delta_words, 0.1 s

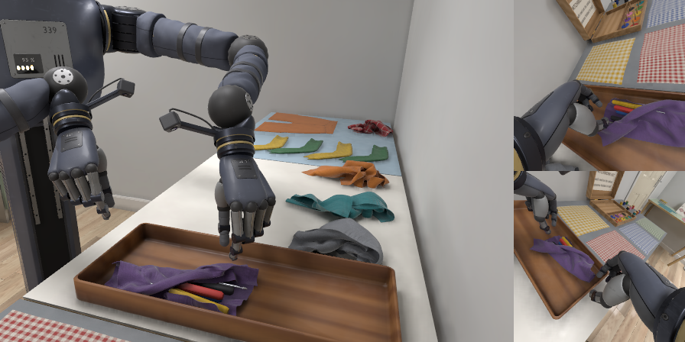R -244 283 580, 27 96 4, 20 -1 -98, 17, tips 15 24 124, 15 69 125, 6 43 74, -10 41 66, -22 39 60. L -31 307 507, -11 99 -5, -41 0 91, 13, tips 15 -27 124, 15 -67 125, 7 -44 74, -10 -40 66, -21 -39 60. Base. Camera 401, 1 34 94, 100 -4 0

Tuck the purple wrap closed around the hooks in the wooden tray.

R right 0 close 1t500500500i500501500m500500500r500500500l500499499 L right 11 up 6 near 6 cw 8 close 4t500500501i500501500m500500500r500500500l500500500 B500500500
